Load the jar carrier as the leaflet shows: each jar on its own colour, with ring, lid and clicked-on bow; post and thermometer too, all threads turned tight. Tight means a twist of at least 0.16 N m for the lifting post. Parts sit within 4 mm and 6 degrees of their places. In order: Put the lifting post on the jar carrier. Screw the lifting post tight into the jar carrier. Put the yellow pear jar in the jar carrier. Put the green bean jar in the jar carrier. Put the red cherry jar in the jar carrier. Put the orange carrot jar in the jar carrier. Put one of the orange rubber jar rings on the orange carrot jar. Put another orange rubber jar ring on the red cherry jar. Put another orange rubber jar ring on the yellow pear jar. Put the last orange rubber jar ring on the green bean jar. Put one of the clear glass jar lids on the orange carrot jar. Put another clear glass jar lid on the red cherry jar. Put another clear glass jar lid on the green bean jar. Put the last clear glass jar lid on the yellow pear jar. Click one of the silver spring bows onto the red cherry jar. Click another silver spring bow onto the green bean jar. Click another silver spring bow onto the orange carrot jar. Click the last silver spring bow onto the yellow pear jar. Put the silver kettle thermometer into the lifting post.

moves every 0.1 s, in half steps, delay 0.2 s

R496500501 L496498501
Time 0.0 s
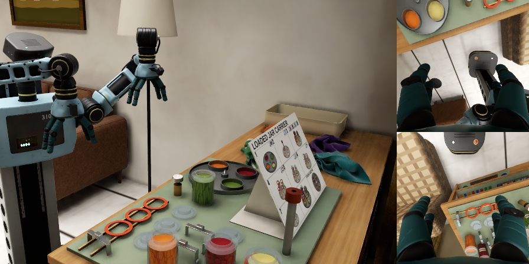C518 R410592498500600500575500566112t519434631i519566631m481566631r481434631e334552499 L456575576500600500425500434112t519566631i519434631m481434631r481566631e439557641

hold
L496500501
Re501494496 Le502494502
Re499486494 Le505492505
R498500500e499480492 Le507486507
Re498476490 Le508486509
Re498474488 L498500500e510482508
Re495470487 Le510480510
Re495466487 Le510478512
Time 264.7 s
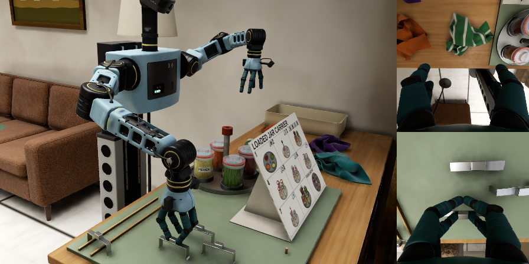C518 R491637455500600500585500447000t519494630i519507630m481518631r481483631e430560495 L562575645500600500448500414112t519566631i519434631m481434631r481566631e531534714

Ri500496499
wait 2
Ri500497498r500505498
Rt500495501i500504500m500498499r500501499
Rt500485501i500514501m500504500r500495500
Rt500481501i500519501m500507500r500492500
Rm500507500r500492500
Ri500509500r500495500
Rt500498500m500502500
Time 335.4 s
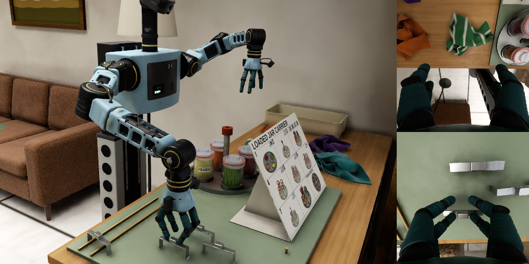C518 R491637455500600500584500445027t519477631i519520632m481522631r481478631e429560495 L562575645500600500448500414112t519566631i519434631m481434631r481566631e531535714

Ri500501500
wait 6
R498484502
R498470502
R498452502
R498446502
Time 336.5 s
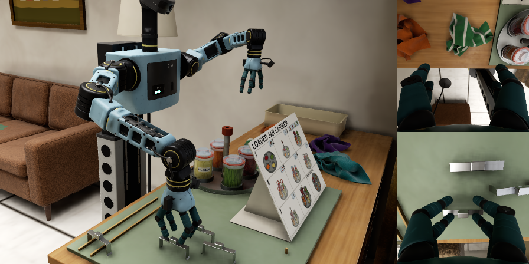C518 R491636455500600500584500445035t519474631i519525631m481525631r481475631e429560495 L562575645500600500448500414112t519566631i519434631m481434631r481566631e531535714

R500458500500500502500
R500474500
hold
hold
hold
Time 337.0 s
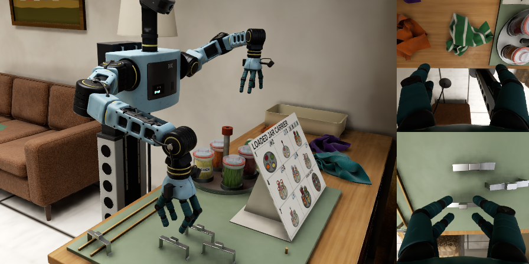C518 R491628455500600500584500445035t519474631i519525631m481525631r481475631e428557495 L562575645500600500448500414112t519566631i519434631m481434631r481566631e531535714

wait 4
R498512502
R499524504498500498500
R499538504
R499544504
R498540502
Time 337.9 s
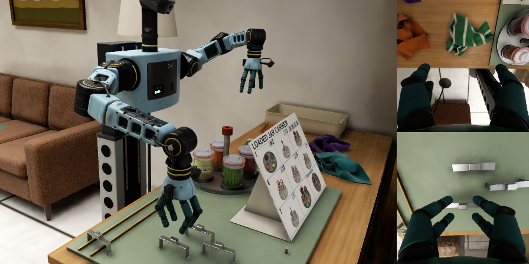C518 R491630455500600500584500445035t519474631i519525631m481525631r481475631e428558495 L562575645500600500448500414112t519566631i519434631m481434631r481566631e531535714

R498532502
R500520502
Re506498501
R498502502
Rt500505500i500494500m500495500r500505500
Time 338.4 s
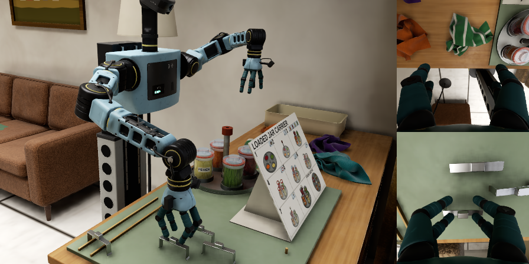C518 R491637455500600499584500445035t519474631i519525631m481525631r481475631e429560495 L562575645500600500448500414112t519566631i519434631m481434631r481566631e531535714

hold
Rt500505500i500494500r500505500
Rt500506500i500494500m500496500r500505500
Rt500505500i500494500m500496500r500505500
Rt500506500i500494500m500496500r500505500
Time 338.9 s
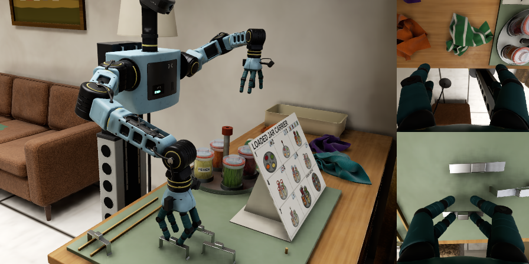C518 R491638455500600499584499445026t519479631i519521631m481522631r481478631e429560495 L562575645500600500448500414112t519566631i519434631m481434631r481566631e531535714

Rt500506500i500494500m500496500r500505500
Rt500506500i500494500m500501500r500501500
Rt500506500i500494500m500501500
Rt500506500i500494500
Rt500506500i500494500
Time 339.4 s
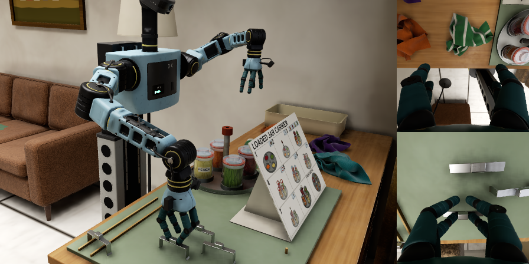C518 R491638455500600499584499445007t519488631i519512631m481518631r481483632e429560495 L562575645500600500448500414112t519566631i519434631m481434631r481566631e531535714

Rt500503498i500494497m500493498r500507498
Rt500511493i500482489m500479492r500521491
Rt500506496i500489494m500487496r500514495
Rt500501499i500498498m500496498r500505498
Rt500500499i500499499m500496499
Rt500500499
Rt500501500
hold
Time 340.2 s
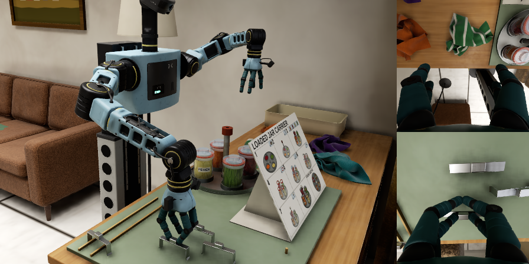C518 R491638455500600499584499445000t519493630i519506630m481518631r481484631e429560495 L562575645500600500448500414112t519566631i519434631m481434631r481566631e531535714

hold
Ri500497499
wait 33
R498486500
R498472500
R498466500502500500500
R498470500
R498486498
R498502498
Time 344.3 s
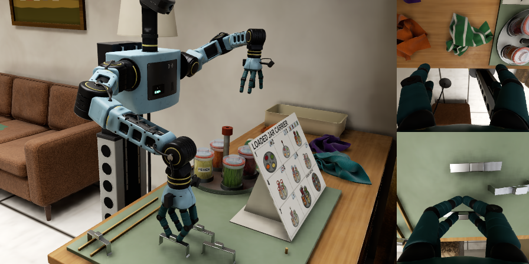C518 R491635455500600499584499445000t519493630i519506630m481519631r481484631e428559495 L562575645500600500448500414112t519566631i519434631m481434631r481566631e531535714

R498510500
hold
hold
hold
hold
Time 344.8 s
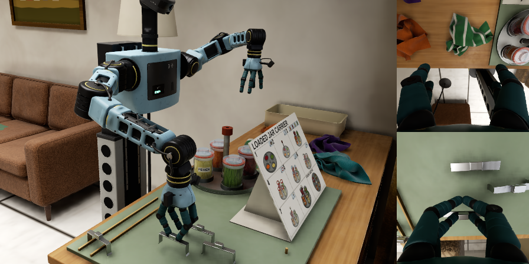C518 R491634455500600500584500445000t519493630i519506630m481519631r481484631e429559495 L562575645500600500448500414112t519566631i519434631m481434631r481566631e531535714

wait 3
R498504500
R498510500
R498514500
R498514502
R498510502
hold
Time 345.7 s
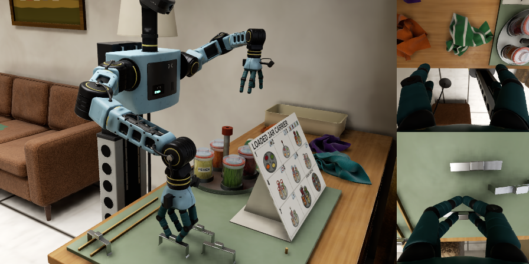C518 R491636455500600500584500446000t519493630i519506630m481519631r481484631e429560495 L562575645500600500448500414112t519566631i519434631m481434631r481566631e531535714

hold
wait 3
Rt500498500i500501500m500497499r500503499
Rt500490501i500510501m500502500r500497500
Rt500484501i500517501m500506500r500492500
Rt500485500i500517500r500491500
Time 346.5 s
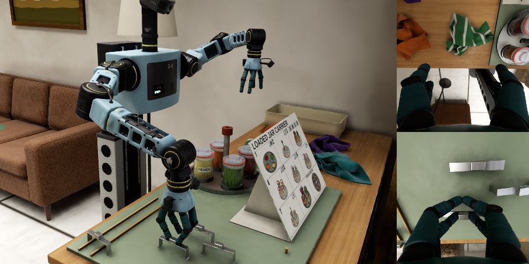C518 R491637455500600500584500445000t519491631i519507630m481519631r481484631e429560495 L562575645500600500448500414112t519566631i519434631m481434631r481566631e531535714

Ri500511500m500505500
Rr500497500
Rt500499500m500501500
Ri500501500
hold
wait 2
